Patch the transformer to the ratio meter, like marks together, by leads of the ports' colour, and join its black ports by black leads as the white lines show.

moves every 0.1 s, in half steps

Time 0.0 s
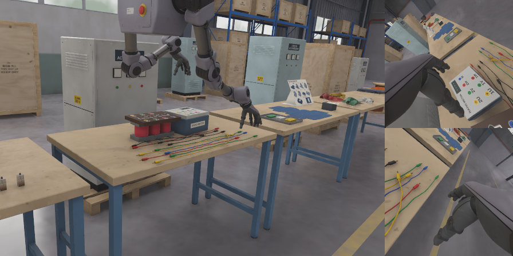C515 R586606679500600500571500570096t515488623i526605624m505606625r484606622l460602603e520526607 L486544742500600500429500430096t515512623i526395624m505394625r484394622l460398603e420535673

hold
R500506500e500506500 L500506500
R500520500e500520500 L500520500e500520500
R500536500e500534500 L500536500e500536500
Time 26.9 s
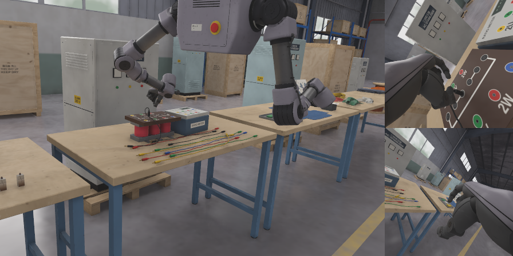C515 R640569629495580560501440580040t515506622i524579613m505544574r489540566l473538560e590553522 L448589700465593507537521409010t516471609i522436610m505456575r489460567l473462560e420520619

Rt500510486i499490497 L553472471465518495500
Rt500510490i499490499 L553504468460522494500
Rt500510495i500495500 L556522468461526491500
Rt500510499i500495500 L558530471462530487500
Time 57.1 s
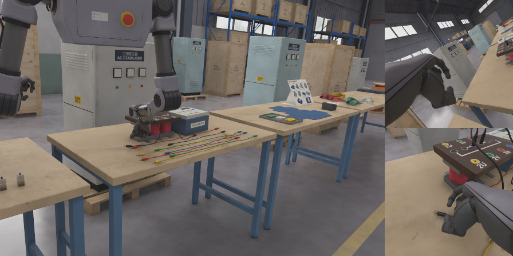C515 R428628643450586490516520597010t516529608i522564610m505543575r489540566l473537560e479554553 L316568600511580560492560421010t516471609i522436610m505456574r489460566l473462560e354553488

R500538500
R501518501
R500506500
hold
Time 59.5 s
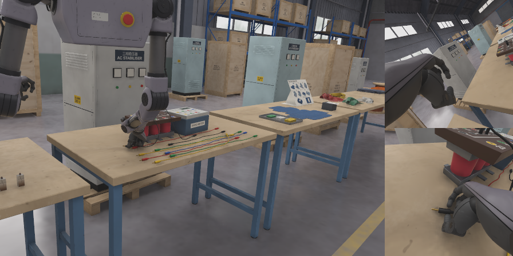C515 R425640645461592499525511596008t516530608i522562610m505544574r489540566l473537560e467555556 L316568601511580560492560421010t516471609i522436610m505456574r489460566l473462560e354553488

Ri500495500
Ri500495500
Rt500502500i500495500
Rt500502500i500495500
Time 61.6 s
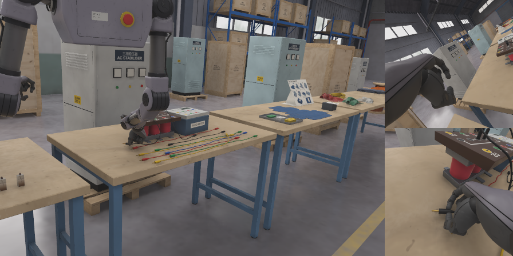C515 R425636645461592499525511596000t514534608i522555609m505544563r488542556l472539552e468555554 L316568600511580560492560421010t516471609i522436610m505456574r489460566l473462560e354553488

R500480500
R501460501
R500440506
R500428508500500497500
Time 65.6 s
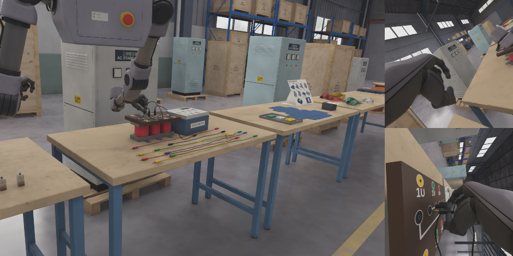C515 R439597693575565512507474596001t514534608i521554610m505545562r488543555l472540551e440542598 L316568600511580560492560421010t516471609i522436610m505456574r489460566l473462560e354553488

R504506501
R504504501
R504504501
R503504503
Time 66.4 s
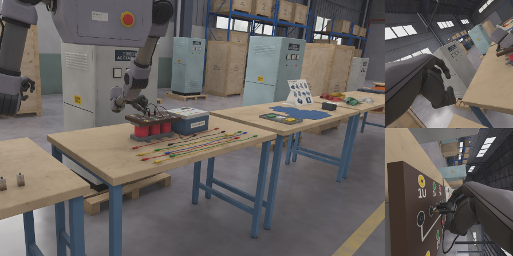C515 R439598693575565513507473596000t513535608i521554609m505545562r488543555l472540551e439541599 L316568601511580560492560421010t516471609i522436610m505456574r489460566l473462560e354553488

R487502496t504513494i499488492
Rt504512495i499489493
Rt503511495i499490494
R499500499t503507497i499493496
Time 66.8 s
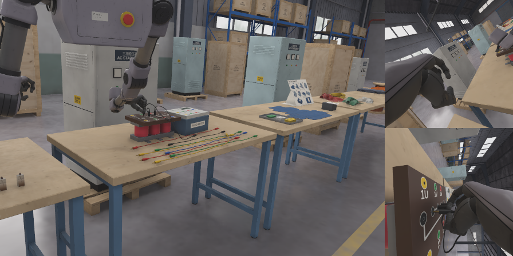C515 R438599693575565512507474596000t513535608i521554610m505545562r488543555l472540551e438541600 L316568601511580560492560421010t516471609i522436610m505456574r489460566l473462560e354553488

hold
hold
R493500498t503509496i500492495
R487498498501500504500
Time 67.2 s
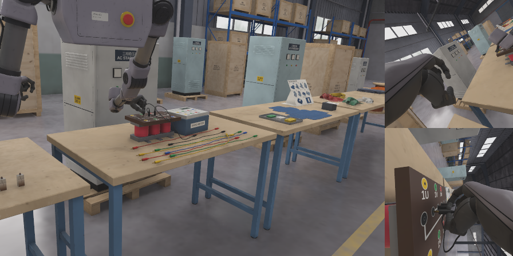C515 R437599693575565513507474596001t514534608i522554610m505545562r488543555l472540551e438541600 L316568601511580560492560421010t516471609i522436610m505456574r489460566l473462560e354553488

R487498498500500508500
R492502497500500511500i499491495
R496506499501502516500
R499508499501502518500
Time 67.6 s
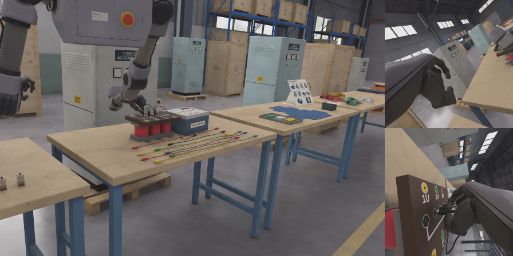C515 R435599693568572512510474596001t513534608i522555610m505545562r488543555l472540551e439542598 L316568601511580560492560421010t516471609i522436610m505456574r489460566l473462560e354553488

R500508500502502523500t504512495i499489493
R501508499502502528500t504513494i499487492
R504508499502502531500t505515493i499486491
R504506499502502534500t506517491i499484489m500500501
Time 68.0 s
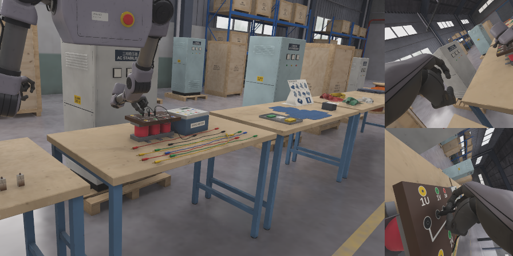C515 R435601692555583513516475595000t512534609i522555610m505545562r488543555l472540551e443545594 L316568601511580560492560421010t516471609i522436610m505456574r489460566l473462560e354553488

R499504499504502535500t506519490i499483488
R496506496504502533500i499482487
R494510494501502521500t507519490
R494514494i499481486
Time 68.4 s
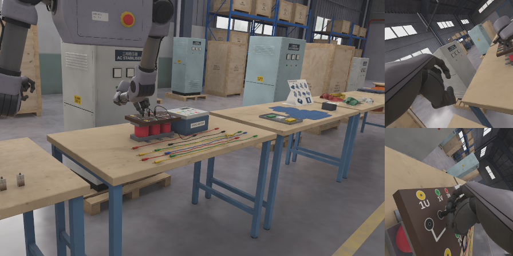C515 R434602692536592514523477595000t511536608i522555611m505545562r488543555l472540551e448548591 L316568601511580560492560421010t516471609i522436610m505456574r489460566l473462560e354553488

R496520496
R497526494
R499532490
R499532487
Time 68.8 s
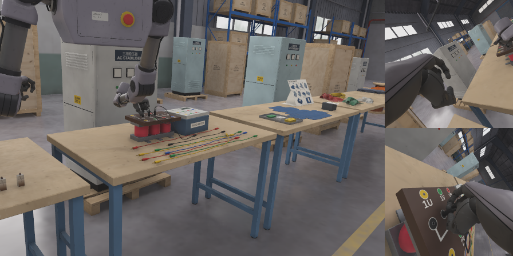C515 R434604692536592515523476594000t510536607i522556611m505545562r488543555l472540551e448547591 L316568601511579560492561421010t516471609i522436610m505456574r489460566l473462560e354553488

R499532487
hold
hold
R502514493t508516492i499482487m500499502r500500501l500500501
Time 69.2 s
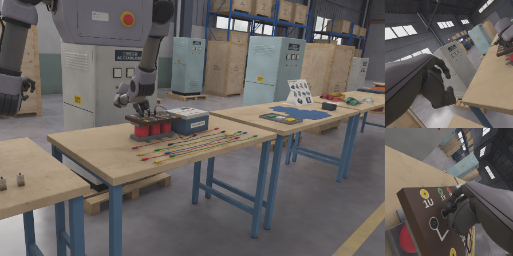C515 R434604692535592515523476594000t510536607i522556611m505545562r488543555l472540551e448548591 L316568601511579560492561421010t516471609i522436610m505456574r489460566l473462560e354553488

R500502497t507507497i499492493m500499505r500498505l500499504
R500500500t506497500i501504497m500497509r500500507l501497506
R499498499t505493501i501508498m500499508r500498508l500499505
R489484497501500499500t503492501i501508499m500500508r500499507l500499505
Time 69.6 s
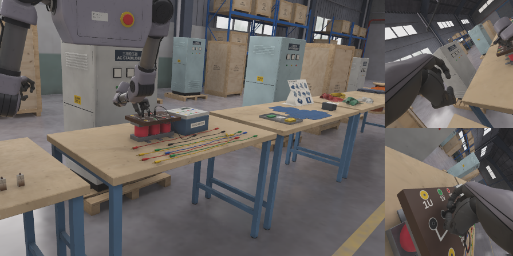C515 R433603692535593514523477595005t515532608i522561609m505543568r489541563l473538557e448548591 L316568600511580560492560421010t516471609i522436610m505456574r489460566l473462560e354553488

R480468494m500501510
R470444492t500498500i500502500m500501510
R466426491497498500500m500501504
R468424484489488505500i500499500m500500499
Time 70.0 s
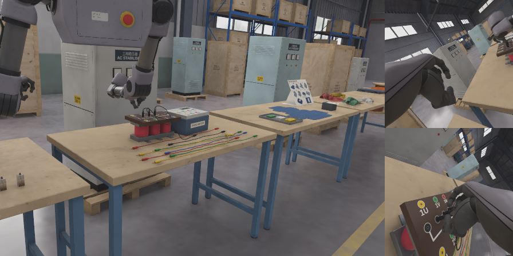C515 R427590690535593514521478595011t515528608i522564609m505544577r489541566l473538559e444548589 L316568601511580560492560421010t516471609i522436610m505456574r489460566l473462560e354553488

R473436478481478510500m500500497
R478468477479468512500
R478498477477460514500
R479514476480458517500
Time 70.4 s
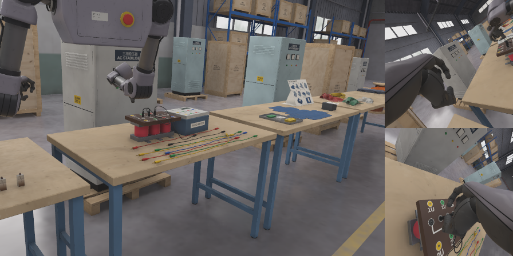C515 R421585685523597506497495600010t515529608i522564609m505544575r489541566l473538559e446549586 L316568600511580560492560421010t516471609i522436610m505456574r489460566l473462560e354553488

R476516476484458518500
R474518476487456518500
R471514475490454518500
R468508473494454520500
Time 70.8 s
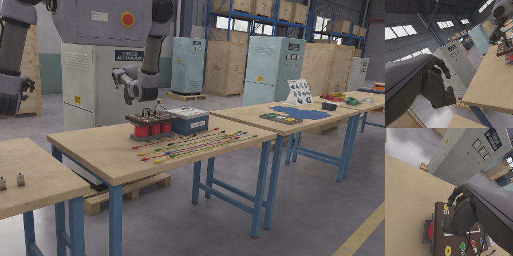C515 R414588679508600502465501594010t515529608i522564609m505544575r489541566l473538559e453551583 L316568601511580560492560421010t516471609i522436610m505456574r489460566l473462560e354553488

R468506470498456521500 L500500497499500499500
R467500468502456523500 L503504480493500493500
R465494467504456524500 L508506462485500487500
R462490464505456526500 L508510442476500481500
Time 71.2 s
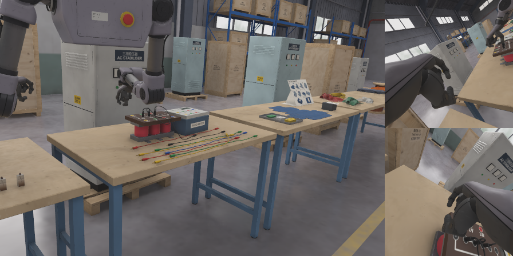C515 R407588673493600504440493580010t515529608i522564609m505544575r489541566l473538559e460553580 L317569596515582555495556417010t516471609i522436610m505456574r489460566l473462560e353552485

R462484461509456527500 L511512428471498475500
R464478460512460527500 L513514418465496473500
R464470457514462529500 L516516410458494471500
R464466454514464529500 L514514411457492472500
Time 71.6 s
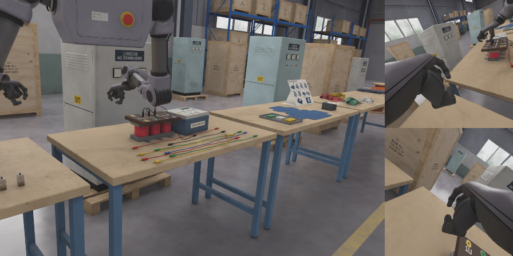C515 R397582663469595508421470553010t515529608i522564609m505544575r489541566l473538559e468553577 L321573576533590530508529405010t516471609i522436610m505456574r489460566l473462560e347547470

R467462451515464530500 L513514413458490474500
R468456450516466531500 L514514414459490475500
R472454451518472530500 L514514422461488480500
R477458459515478527500 L511512437468490484500
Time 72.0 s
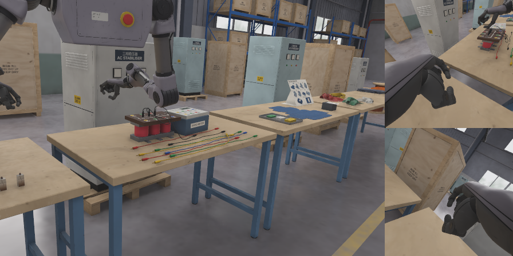C515 R390573654450586511419450531010t515529608i522564609m505544575r489541566l473538559e476553574 L324575559545589509518501402010t516471609i522436610m505456574r489460566l473462560e340538457

R485466467511482523500 L508508451476492490500
R492482483 L503504475487496496500
R499494496501496504500
L500500500
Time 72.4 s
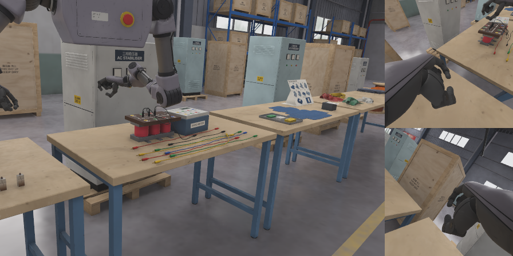C515 R388568649441580511423440521010t515529608i522564609m505544575r489541566l473538559e479553574 L325576552549587501522489403010t516471609i522436610m505456574r489460566l473462560e338534452

hold
hold
hold
R500500500 B500499500
B500497502
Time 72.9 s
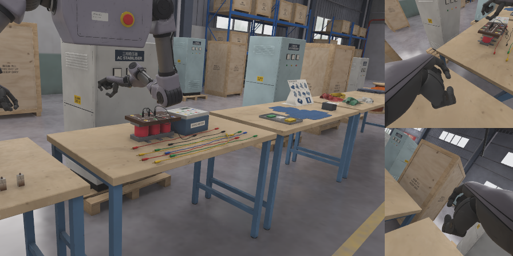C515 R388568649441580510423440521010t515529608i522564609m505544575r489541566l473538559e479553574 L325576552549587501521489403010t516471609i522436610m505456574r489460566l473462560e338534452

B499493504
B498489506
B497485508
B497482510
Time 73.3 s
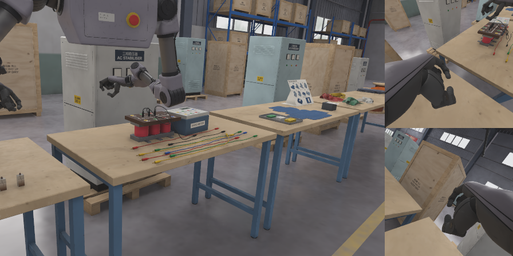C515 R390568651440580509422440520010t515529608i522564609m505544575r489541566l473538559e482553577 L329576552549587502523489403010t516471609i522436610m505456574r489460566l473462560e343534453

B497478512
B496475514
B496471516
B495468517
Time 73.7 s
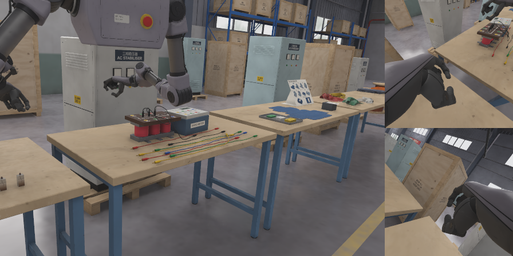C515 R395568654440580506422440516010t515529608i522564609m505544575r489541566l473538559e490553584 L338576553549587504528489404010t516471609i522436610m505456574r489460566l473462560e355534454

B495464520
B494461522
B494457524
B494455525
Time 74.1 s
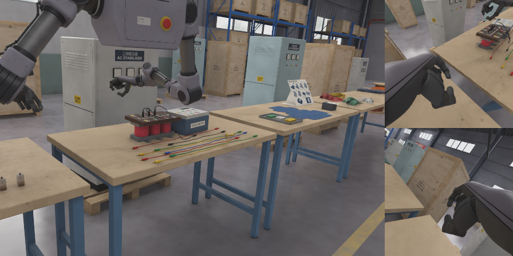C515 R401568660440580502421440511010t515529608i522564609m505544575r489541566l473538559e500553596 L352576555548587507534489407010t516471609i522436610m505456574r489460566l473462560e374534457

B493451527
L501500501 B493450528
B492447529
B492445530
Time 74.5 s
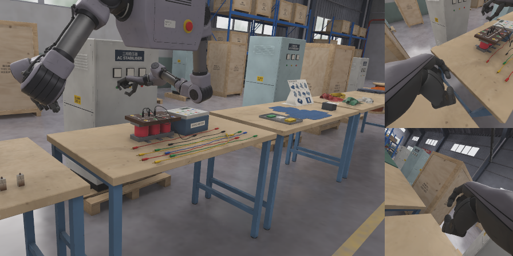C515 R409568668440580497420440504010t515529608i522564609m505544575r489541566l473538559e513553612 L369576559547587512542489410010t516471609i522436610m505456574r489460566l473462560e399534464

B492441533
B492439534
B492436535
B491435535
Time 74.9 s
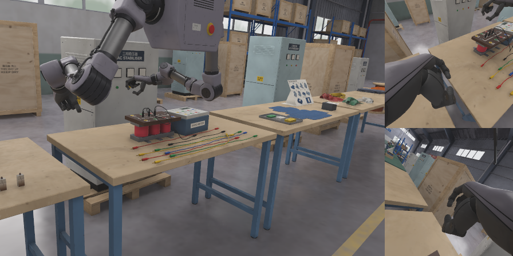C515 R417568677440580492420440497010t515529608i522564609m505544575r489541566l473538559e527553633 L387576565546587516550489414010t516471609i522436610m505456574r489460566l473462560e429534474

B491434537
B491431538
B491430539
B491429539
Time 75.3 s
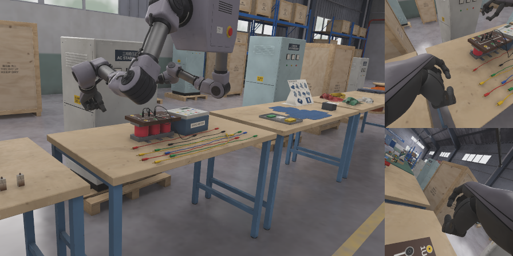C515 R426568691442580484421440486010t515529608i522564609m505544575r489541566l473538559e540553658 L411576576544587522561489421010t516471609i522436610m505456574r489460566l473462560e461534489

B491427540
B490427540
B490425542
B491426541
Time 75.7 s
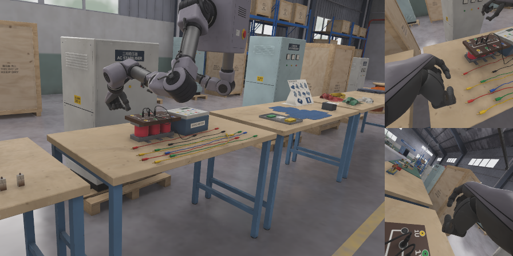C515 R433568704444580478423440478010t515529608i522564609m505544575r489541566l473538559e550553687 L430576588541587526569489428010t516471609i522436610m505456574r489460566l473462560e492534509

B491424542
B490424542
B490424542
B490424542
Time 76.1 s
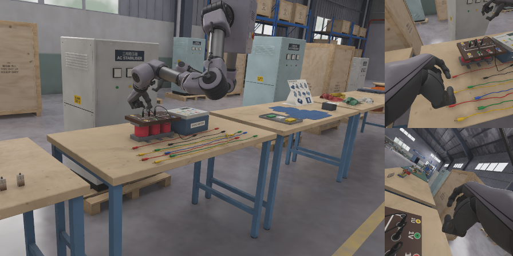C515 R439568721448580470427440467010t515529608i522564609m505544575r489541566l473538559e557553718 L453576606537587532578489439010t516471609i522436610m505456574r489460566l473462560e522534534

B490425541
B491426541
B491427541
B491426541
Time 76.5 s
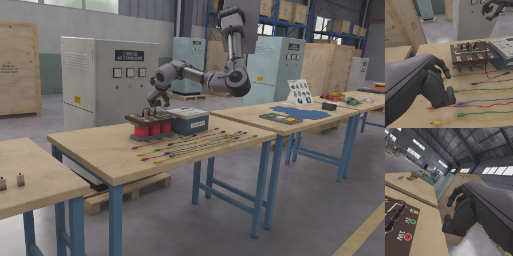C515 R442568737452580464432440458010t515529608i522564609m505544575r489541566l473538559e560553748 L470576625533587536585489449010t516471609i522436610m505456574r489460566l473462560e549534562

B490428539
B490429539
B491431538
B491431538
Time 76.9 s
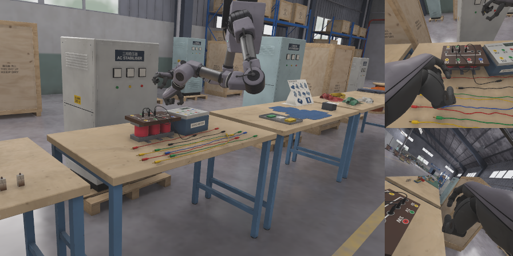C515 R444568750456580459436440452010t515529608i522564609m505544575r489541566l473538559e559553778 L483576642529587539590489458010t516471609i522436610m505456574r489460566l473462560e570534591

B491435536
B491435536
B492436535
B492440533
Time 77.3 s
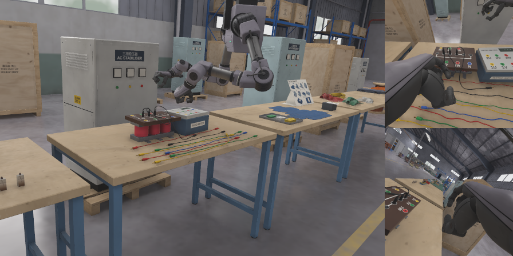C515 R444568765461580455442440445010t515529608i522564609m505544575r489541566l473538559e556553805 L495576661524587542594489468010t516471609i522436610m505456574r489460566l473462560e587534620

B492442533
B492445531
B493447529
B493449528
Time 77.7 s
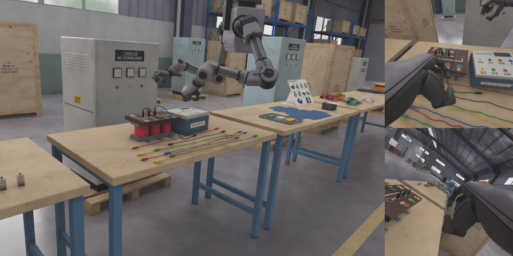C515 R442568779466580451448440439010t515529608i522564609m505544575r489541566l473538559e550553827 L504576680520587545597489478010t516471609i522436610m505456574r489460566l473462560e598534646

B493452526
B494456524
B494459523
B494462521
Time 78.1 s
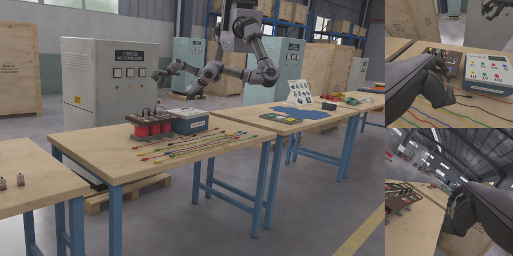C515 R440568788469580448453440435010t515529608i522564609m505544575r489541566l473538559e544553845 L509576695516587546598489485010t516471609i522436610m505456574r489460566l473462560e606534668

B495466519
B496469517
B496472516
B496476514
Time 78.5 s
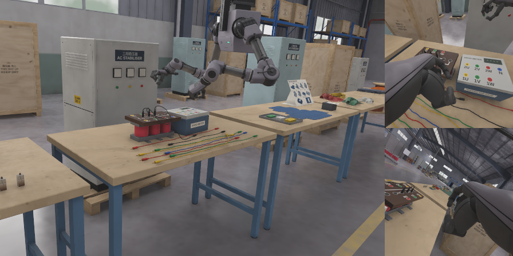C515 R438568794472580447456440433010t515529608i522564609m505544575r489541566l473538559e539553857 L512576704514587547599489490010t516471609i522436610m505456574r489460566l473462560e610534684

B496479512
B497483509
B498486507
B499490505
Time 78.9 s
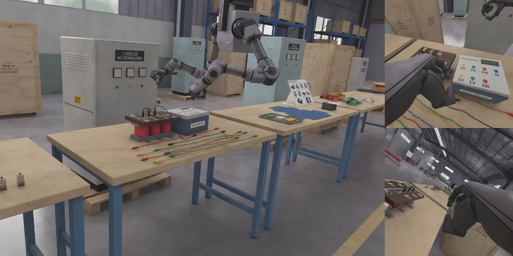C515 R437568798473580446458440432010t515529608i522564609m505544575r489541566l473538559e536553864 L513576710513587547599489493010t516471609i522436610m505456574r489460566l473462560e612534693

B499495503
hold
hold
hold
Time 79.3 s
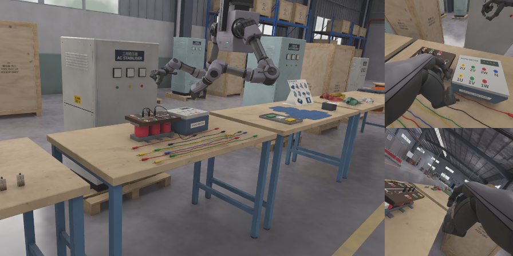C515 R437568798473580446458440432010t515529608i522564609m505544575r489541566l473538559e535553865 L513576710513587547599489493010t516471609i522436610m505456574r489460566l473462560e612534695

hold
hold
L500520500
L500540503499498501500
L500560506499496501500
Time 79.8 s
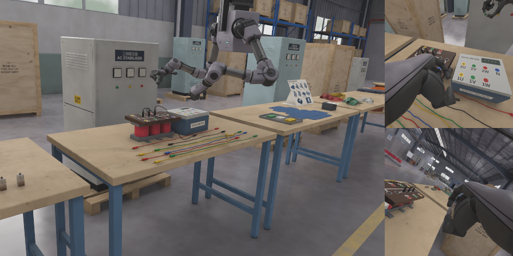C515 R437568798473580446458440432010t515529608i522564609m505544575r489541566l473538559e535553865 L513580711512588547599490494010t516471609i522436610m505456574r489460566l473462560e612537698

L500572503499496501500
L500588503500496500500
L500596503500496500500
L500600503
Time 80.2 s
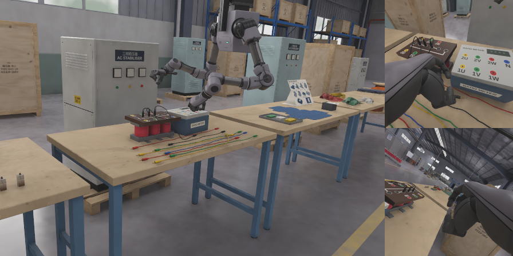C515 R437568798473580446458440432010t515529608i522564609m505544575r489541566l473538559e535553865 L513599711510587547599490497010t516471609i522436610m505456574r489460566l473462560e609545711

L500596503
L500598503499500499500
L500596503
L499582501500502500500
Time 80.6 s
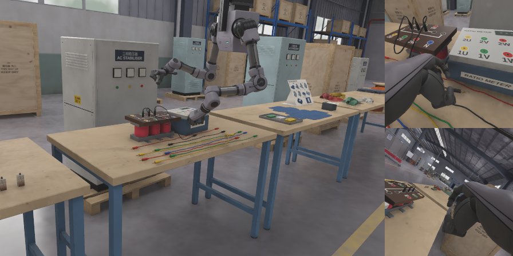C515 R437568798473580446458440432010t515529608i522564609m505544575r489541566l473538559e535553865 L513620712511587547599489497010t516471609i522436610m505456574r489460566l473462560e601550719

L500570500
L500552500499502499500
L501538501
L500520500
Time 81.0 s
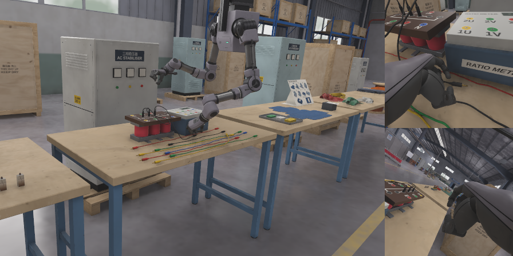C515 R437568798473580446458440432010t515529608i522564609m505544575r489541566l473538559e535553865 L513632712512587548599489495010t516471609i522436610m505456574r489460566l473462560e594552721

hold
hold
hold
L494514514500496500500
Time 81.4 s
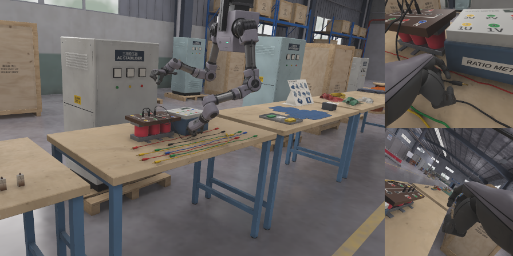C515 R437568798473580446458440432010t515529608i522564609m505544575r489541566l473538559e535553865 L513633712512587547599489495010t516471609i522436610m505456574r489460566l473462560e594552721

L490528527500492500500
L491534525500492500500
L496530510
L496518504
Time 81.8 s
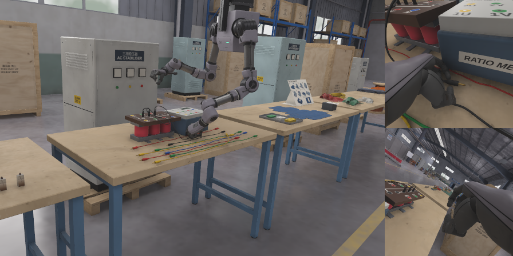C515 R437568798473580446458440432010t515529608i522564609m505544575r489541566l473538559e535553865 L512640716510587548599489500009t516471609i522437609m505456574r489460566l473462560e591553725

hold
hold
Lt500498500i500501500
Lt500495500i500505500
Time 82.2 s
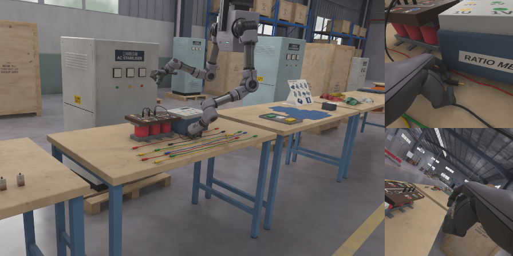C515 R437568798474580446458440432010t515529608i522564609m505544575r489541566l473538559e535553865 L512640716509587548599489500008t516470608i522438609m505456574r489460566l473462560e591553726

hold
Li499505500
Lt499502500i500501500
Lt500496498i500505497m500500499r500500499l500500499
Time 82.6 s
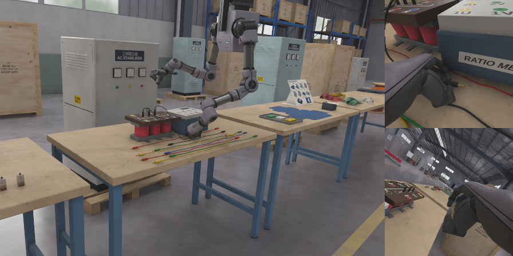C515 R437568798473580446458440432010t515529608i522564609m505544575r489541566l473538559e535553865 L511640716510587548599489500004t516468608i522442610m505456574r489460566l473462560e590553726

L500502500t501490495i499510494m500500497r500500497l500500497
Lt502485493i499513492
Lt502486494i499512494m500500497r500500497l500500497
L503496500t501489496i499509496m500500497r500500497l500500498
